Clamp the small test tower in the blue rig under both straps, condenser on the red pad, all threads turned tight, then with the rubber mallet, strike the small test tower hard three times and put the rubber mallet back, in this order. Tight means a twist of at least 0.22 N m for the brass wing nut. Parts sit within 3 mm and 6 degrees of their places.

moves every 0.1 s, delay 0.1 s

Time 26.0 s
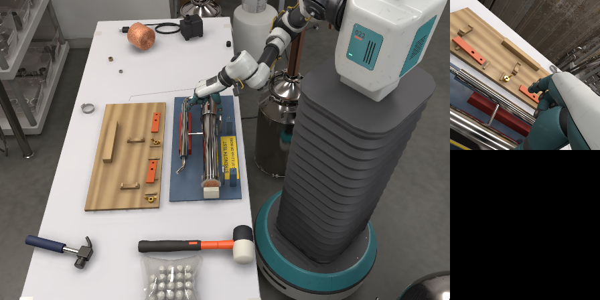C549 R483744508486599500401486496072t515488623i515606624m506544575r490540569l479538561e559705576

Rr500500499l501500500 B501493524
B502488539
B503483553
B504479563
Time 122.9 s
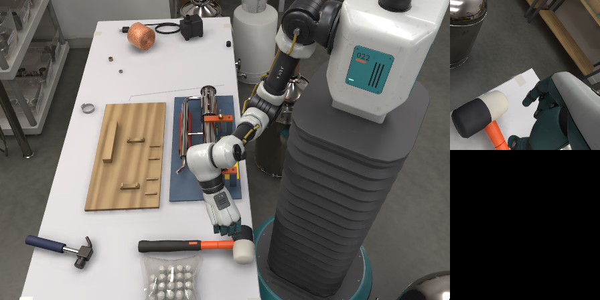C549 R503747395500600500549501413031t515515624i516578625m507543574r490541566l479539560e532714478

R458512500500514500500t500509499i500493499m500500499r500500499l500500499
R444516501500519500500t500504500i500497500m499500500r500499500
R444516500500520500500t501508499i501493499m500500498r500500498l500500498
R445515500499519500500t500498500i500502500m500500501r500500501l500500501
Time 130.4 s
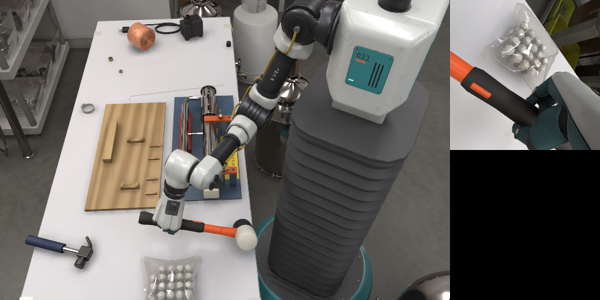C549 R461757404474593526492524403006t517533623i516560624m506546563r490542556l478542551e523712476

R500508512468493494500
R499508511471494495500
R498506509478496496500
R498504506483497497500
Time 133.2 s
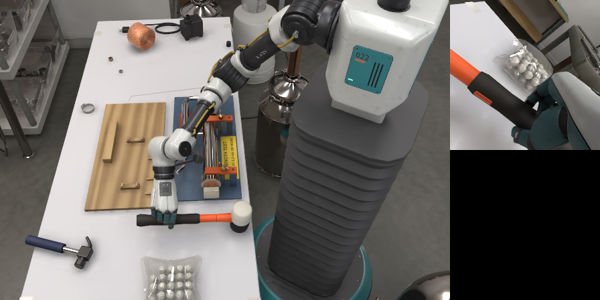C549 R460766411491598484516486402011t515528624i516564625m506544570r490540563l479540557e508698500

R501503503513495499500t499501500i500498500m500500499r500501499
R501500500507497499500
Rt499501500i500500499m500500502r500500501l500500501
R501498500
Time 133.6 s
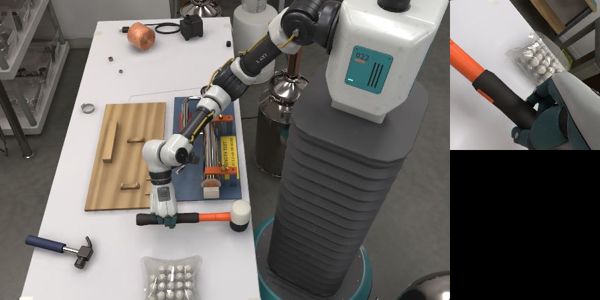C549 R460768412493600498521499402011t515527624i515564625m507543568r490541561l479540556e508701494

Rt500501500m500500503r500499502l500500502
Ri500500501
Rt501500499r500500502
Ri500499500m500500502
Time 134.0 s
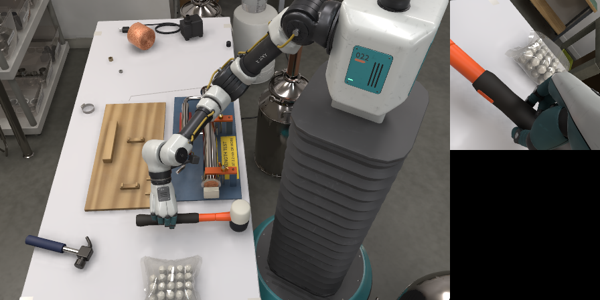C549 R460768413493600498521499402013t515527624i515566626m507543571r490540564l478540558e508701494

R502497499
Rt500501500r500500501l501499501
hold
Rt500503500i500497499
Rr500500499l500500499
Rt500504499i500495499
Rt501513497i502487497m500500498r500500498l500501498
Rt502523493i504478492m500500497r500500497l500501498
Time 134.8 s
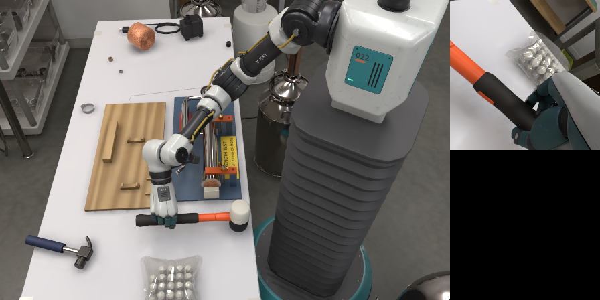C549 R460768412493600498522499402012t514527624i515565625m507543572r490540564l479539558e508701494

Rt503529489i505472488m500500497l501501498
Rm500500497r500500497l501501498
Rt502528489m500500497r500500497l501501498
R501497500t502527490m500500497l500500498
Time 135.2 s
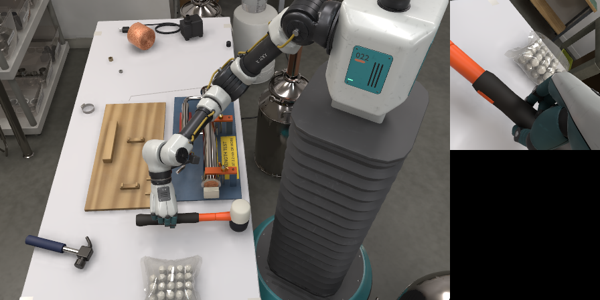C549 R460768412493600498521499402008t515530623i517562625m507543568r490540561l479540555e508701494

R501490500501499498500m500500497r500501497l500500498
R500481500502499496500m500500497l500500498
R500473499502500493500
R499470499502500491500
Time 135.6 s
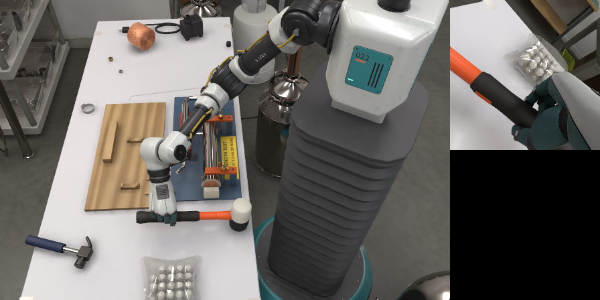C549 R460764413497600500522500402008t516530624i518562625m507543564r490541558l479541552e506699494

R497464499502500488500m500501499r500501499l500501499
R496460498503500485500
R497458498503502483500
R498459498503505482500t505530489m500501500r499500501
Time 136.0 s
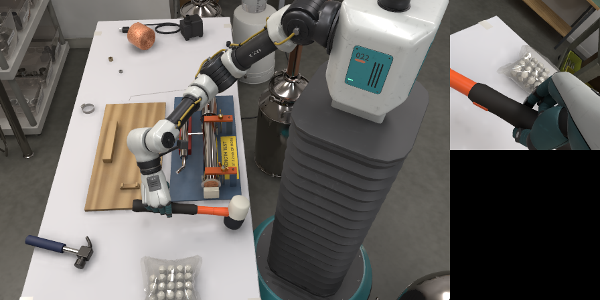C549 R459751413511599503521500402010t513528624i516562625m507544563r491543554l478542551e498693495

R498463498502513485500
R497472498500520488500
R497480498499528491500
R496485498499532493500
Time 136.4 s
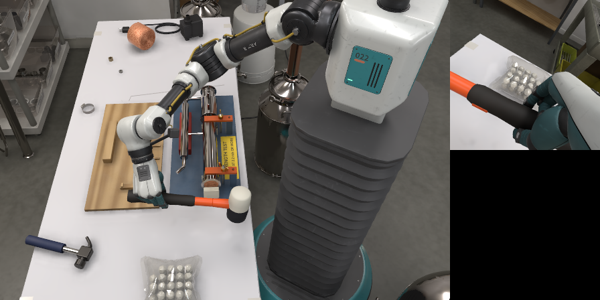C549 R458740412526597500502499400011t512528624i517561625m507545563r490543554l478542551e492685498

R497487498499533493500
R497487498498533493500
R498487497498534494500t506531488i503476489
R499486496497534494500
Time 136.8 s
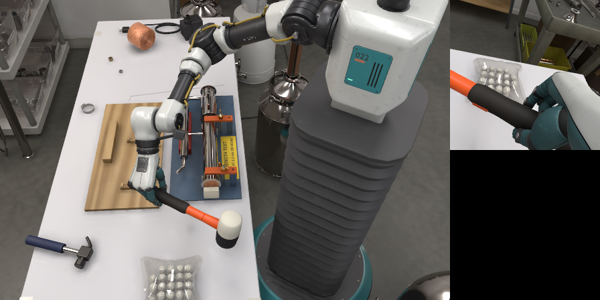C549 R456736411526596487460498409011t513528624i517561625m507545563r490543554l478542551e491677508

R500486495496534494500
R499486496495533494500
R499487496494533495500
R499487496494533496500t505534487i496480490r500500501
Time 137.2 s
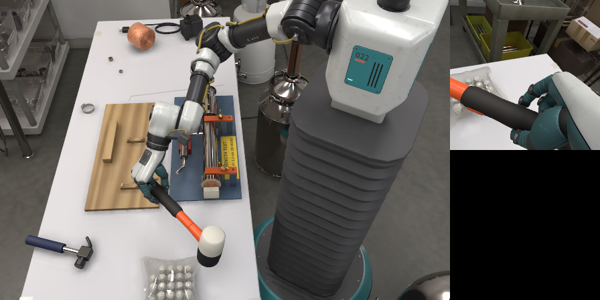C549 R455731409520594474424498436012t515525625i524558624m507545562r490543554l478542551e496679512

R499487494494533496500
R499487494494533497500
R499487493494533498500
R500487493494533498500t506534487i495479490
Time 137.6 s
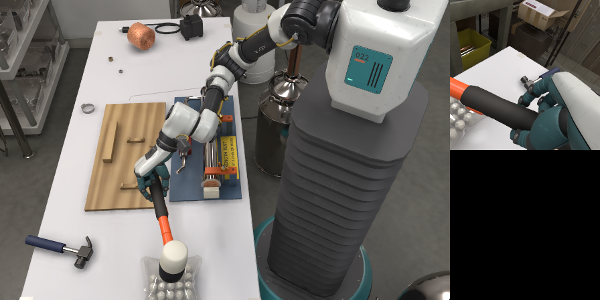C549 R454727408507593464403497475012t516525625i524558624m507545562r490544555l478542551e506693507

R500486493493533499500
R499486493493534500500
R499486493494534501500t507535487
R499486493494533501500
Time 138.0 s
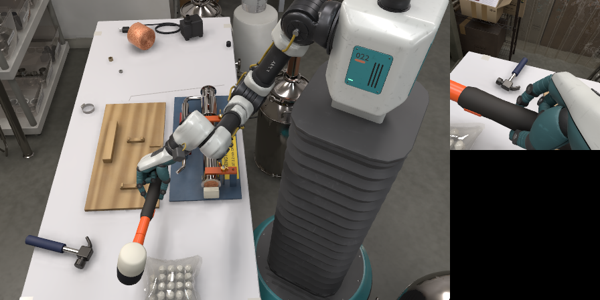C549 R452723406489591461402497519013t516524625i527557624m507545562r490544555l478542551e521709487

R499486494494533502500
R499485494494533503500t507535487i493479490
R499485494494534504500
R499486494495532504500t508536487i495479490
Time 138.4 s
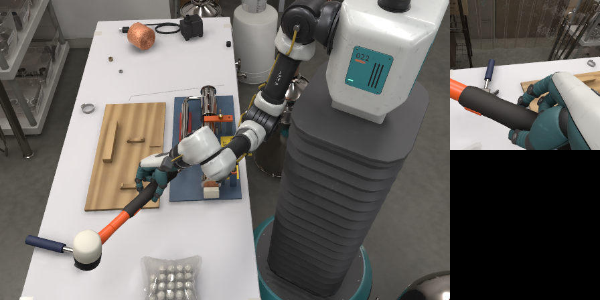C549 R451718404470590468423497564013t518524625i520559625m507545562r490543554l478542551e530713458

R500490496496521504500t508535486i499480490
R501492498
R502495501497502503500t501531487
Rt495529489
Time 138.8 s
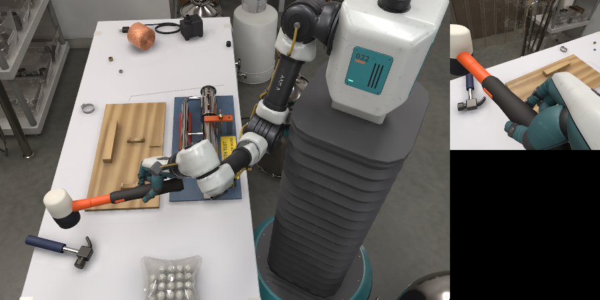C549 R450717403464589473437498578010t529530623i515563626m507546560r490543555l478542551e530712451

Rt492528489i505475489
R501496500499499504500 B498501499
Rt492530488 B492504497
B484508493
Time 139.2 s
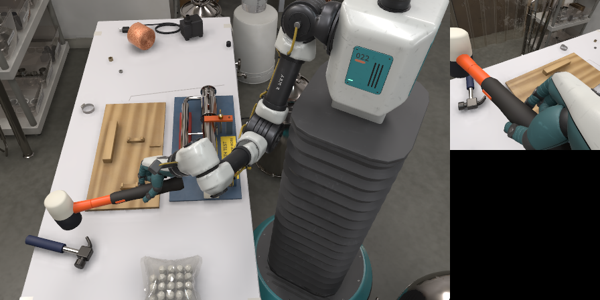C549 R450717403464589472437499578011t527528624i515562625m508546560r490544555l478542551e530711451

Rt491530488i505475489 B475512489
B466516486
R505495503499500506500t490530488 B459520483
Rt489531488 B453524480
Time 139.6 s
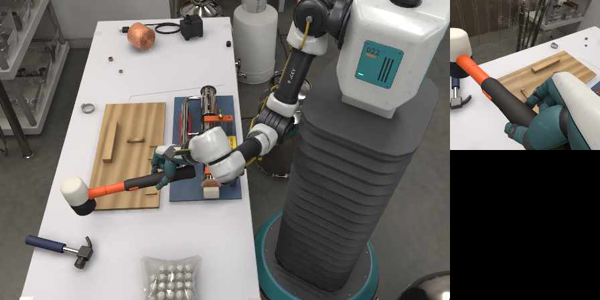C549 R459717415463589473439499579011t526528624i515562625m508546559r490544555l478542551e539712459

R502497500499500506500 B447527477
R501496499498500506500t488531488i505474489 B443528476
B440530475
Rt488532487 B437532473
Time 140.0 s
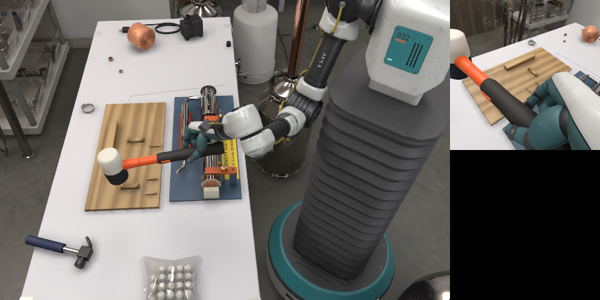C549 R481717441459588475445498584012t524527625i515561625m507546559r490544555l478542551e567712480

B436533472
Rt487532487 B436532473
B437532474
Rt486532486i505475488 B441530475
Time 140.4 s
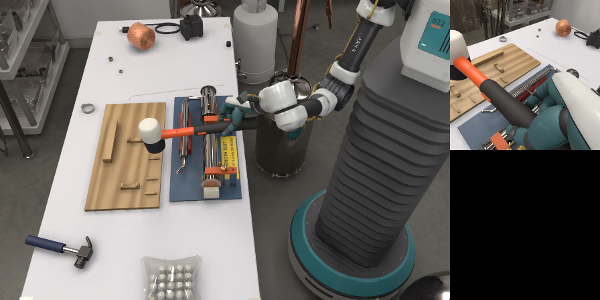C549 R504717463457588478451498587012t524526625i515561625m507546559r490544554l478542551e588712494

R500497499500500505500 B445528476
Rt486533486 B450525478
B456522481
R499498499 B462519484
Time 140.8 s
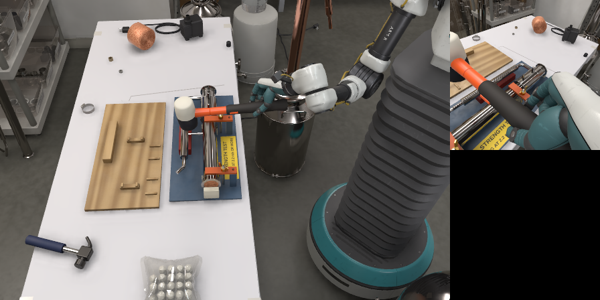C549 R526716483455587482457497590013t522525625i516560625m507546560r490543554l478542551e614712508

B470515487
B478510491
B487506495
hold
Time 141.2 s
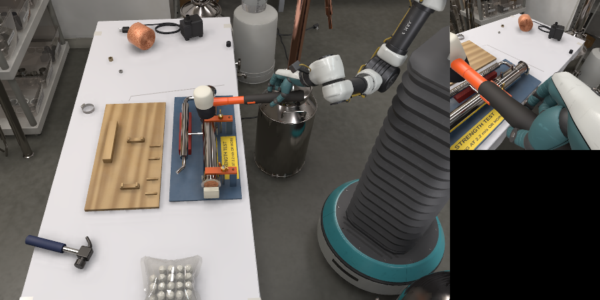C549 R538716492454587483461497592013t521525625i516560625m507546560r490543554l478542551e628712516

hold
hold
hold
hold
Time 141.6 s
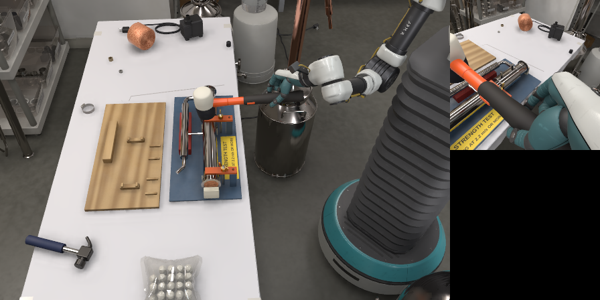C549 R537717492455588483461497592014t521524625i516560625m507546560r490543554l478542551e630712516

hold
hold
hold
hold
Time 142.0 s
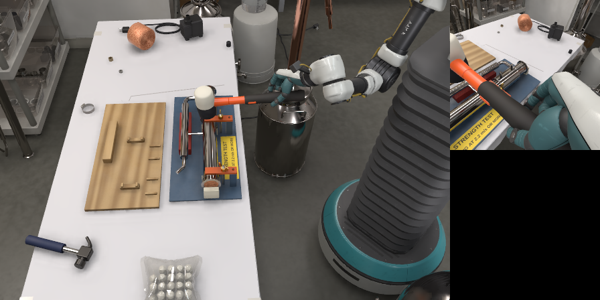C549 R538717492455587483461497592014t521524625i516560625m507546560r490543554l478542551e630712516

hold
hold
R503513501498498506500
R503531501497495508500
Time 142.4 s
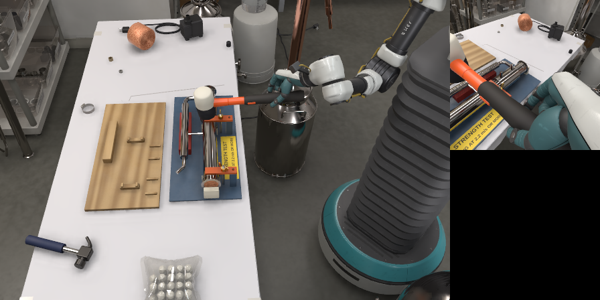C549 R538717492454587483461497592014t521524625i516560625m507546560r490543554l478542551e630712516

R504544502496494508500
R503543502496494508500
R503543502496494509500t487535487
R503542502496494509500
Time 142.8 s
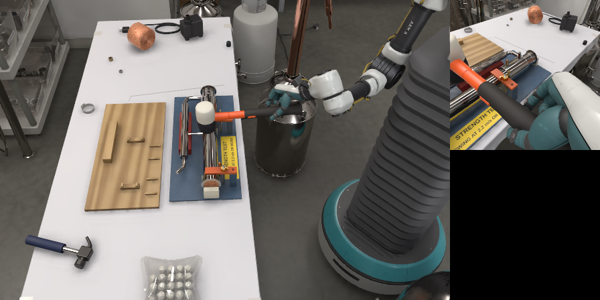C549 R538734492451584475454499589014t521524625i516560624m507546560r490543553l478542551e637715524

R503533502496495508500
R502525501497497507500
R502516501498498507500
R502510500499499507500
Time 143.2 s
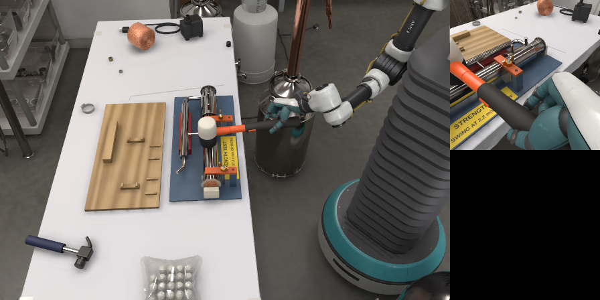C549 R538748492449580470449500586015t519523625i516559624m507545561r490543553l478542551e642716530

R502508500499500507500
R502507500
R501507501499500506500
R501507501499500506500
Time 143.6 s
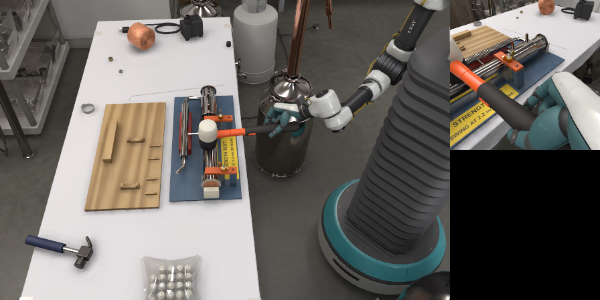C549 R539753492447579469449499586014t519523625i516559624m507545561r490543553l478542551e644716530

hold
R502500500
hold
hold
hold
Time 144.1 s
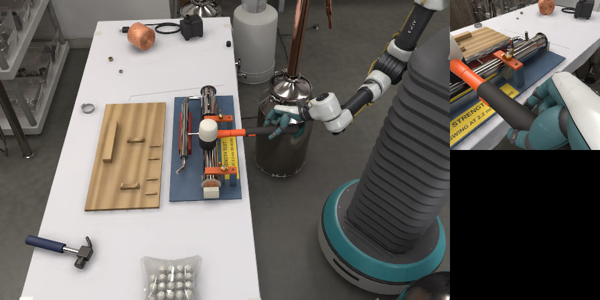C549 R539755492444577469449498586014t519524625i516559624m507546561r490543553l478542551e645716531

R500499499500500499500t496518496i503488496m500500501r500500501
Rt500499500i500499500r500500501
Ri500501500r500500501
Rr500500499
R501498500502502497500r500500499
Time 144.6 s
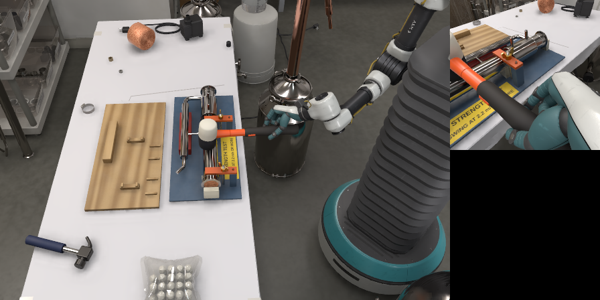C549 R538755492446578469449499586017t521521625i516561625m507546561r490543554l478542551e644716530

R500498499504505490500i500501500r500499500
R500497497506508484500t498502500r500500501
R500498496507509481500
R501497496508509480500t499502500
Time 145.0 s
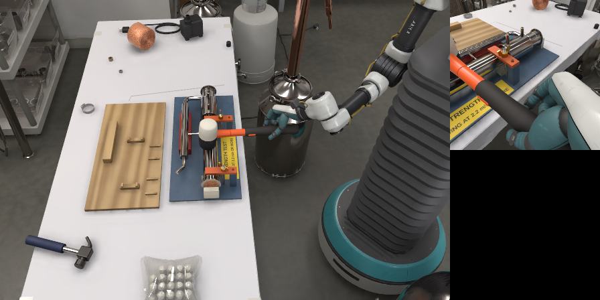C549 R539755492455586477455501589017t519522625i515563625m507546561r490543554l478542551e638715523

R500497496508509481500i500499499
R500497496507509481500t500500499
R500497497507510481500
R500497497507510480500t501499500
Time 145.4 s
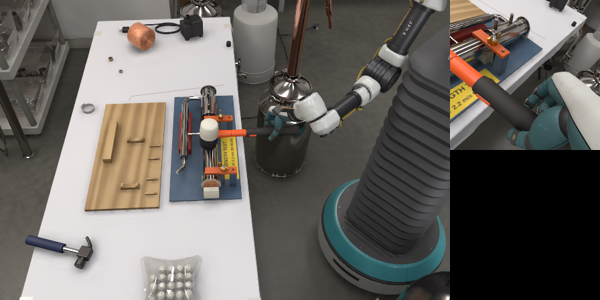C549 R539755492474596488466502594016t519523625i515563624m507546561r490543554l478542551e629712515

R500498497508510481500t497504500i500502501m499498513r500497512l501497508
R500497498506507485500t497509499i501497500m499498511r500497510l501498507
R501497499503504492500m500499505r500499505l501499503
R501497501501501497500t499506499i500494499m500500498r500501498l500501498
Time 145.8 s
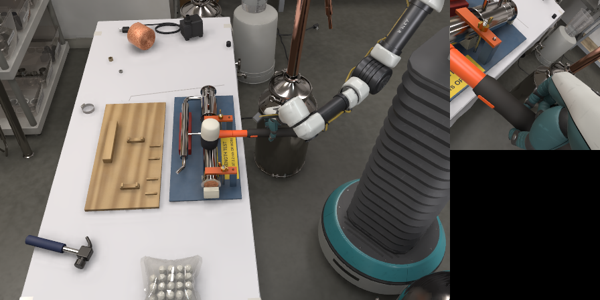C549 R540755491498600499478500598014t517525625i515565625m506543571r490540563l479539557e617704505

Rt500504499i500496499m500500497
Ri500497499m500501498r499501498l500501498
Rt501504499
hold
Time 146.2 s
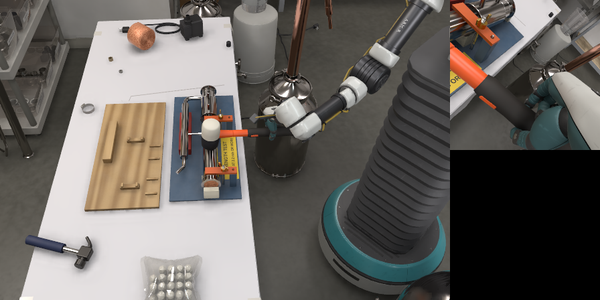C549 R540755491501600500479500598014t516526624i515564625m506544568r490541561l478540555e616703505

R501498499t502507499i501492498
Rt502513497i502486496m500500499r500500499
Rt503518495i503482494m500500498r500501498l500500498
Rt503518495m500500497r500501497l500501498
Rt503519495i503482494m500500497l500501498
Rr500501498l500501498
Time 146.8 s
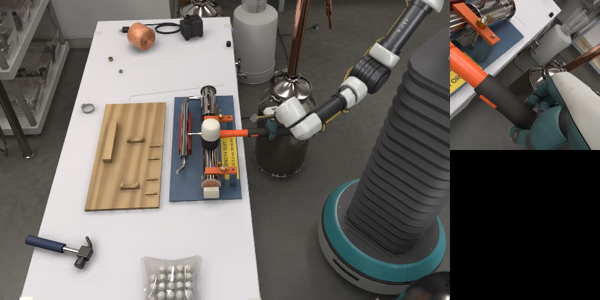C549 R540755491501600500479500598011t517527624i516562625m507544566r490542558l478541553e616703505

R501493500500500502500t503519494i503481493m500501498
R501484500499500504500t503520494
R501472501498499508500i504480493r500500499
R500462503497497513500i504480492
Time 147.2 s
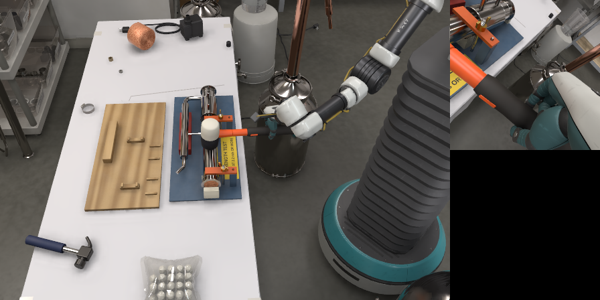C549 R540753491498600499479500598011t517528624i515562625m507545563r490543556l478542551e617704505

R499453505496494519500t502521493i503479492
R497445506494492524500i502478491
R497439507493490527500t500525491i503476490
R494433507492490531500t503530489i505473488
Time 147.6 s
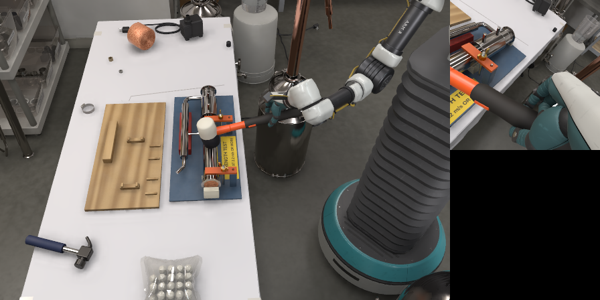C549 R538737492478597493472501596013t517526625i515563625m507545563r490543554l478542551e623709512

R495445506494492527500t504532489
R499464503496495517500
hold
hold
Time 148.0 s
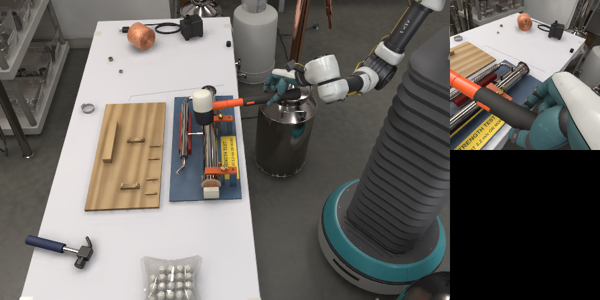C549 R535717494452586482461498592015t518525625i516564625m507545563r490543554l478542551e628712520

hold
R487500494494501514500
R473501488488501525500
R465490485484501533500
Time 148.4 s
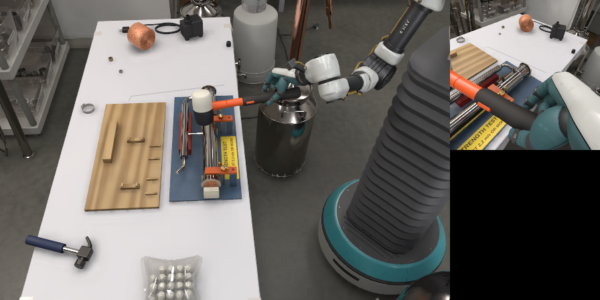C549 R533717493450584481461498592015t517524625i515564625m507545563r490543554l478542550e628712520

R465469484483501534500
R463426483483501531500
R465385483483502528500
R480358490480503533500
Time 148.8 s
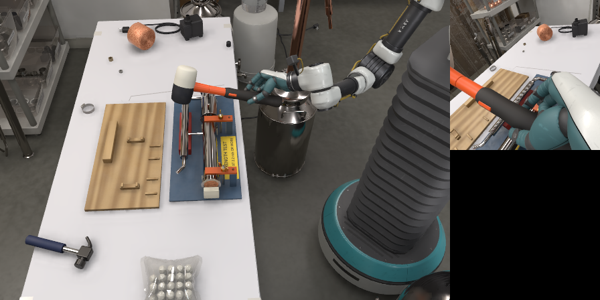C549 R518706487423556468463503593015t518525625i515564625m507545563r490543554l478542551e624711520

R502352500477504542500
R535352515475506552500
R550361522478506552500
R514422506493503519500
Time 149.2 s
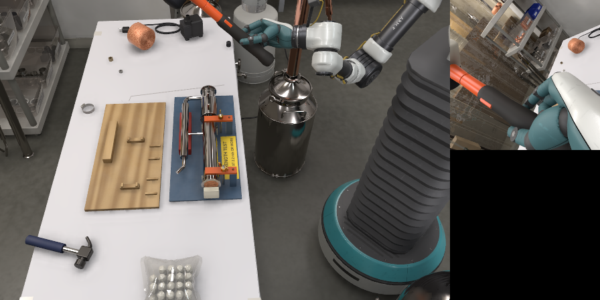C549 R515649486407503463464512593014t521526625i515564626m507545562r490543553l478542551e612703512

R463495483511498480500t496529490
R465575483525494453500t493527490
R507621502529493449500t492525491
R530603512523495463500t484523492
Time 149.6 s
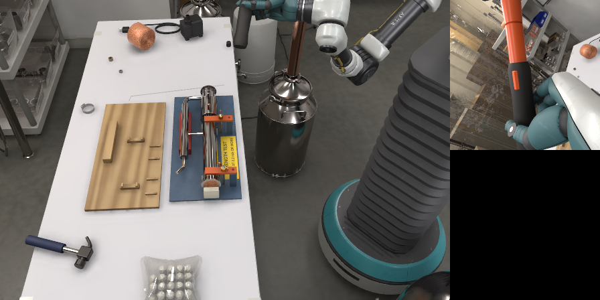C549 R512639485408511463465511593008t532531623i515562624m507545563r490543556l478542551e604695505

R523548509514497481500t483525491i504477490
Rt487526491
hold
hold
